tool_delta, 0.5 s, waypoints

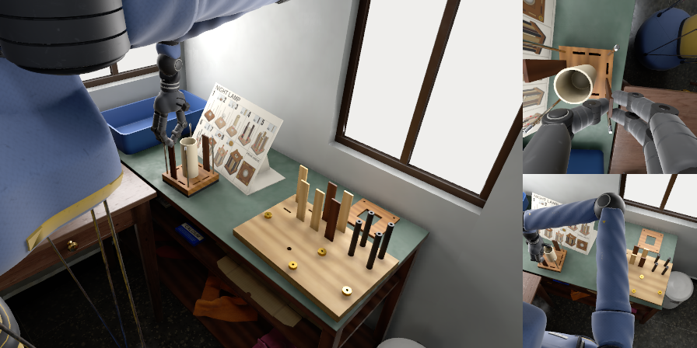R -280 654 1155, -6 100 -6, -65 -8 -75, 0, tips 0 -11 176, 15 12 177, -15 12 177. Camera 1611, 3 56 83, 100 -5 0

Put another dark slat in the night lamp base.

R501499513500500500499t500517491i500488495m500487494
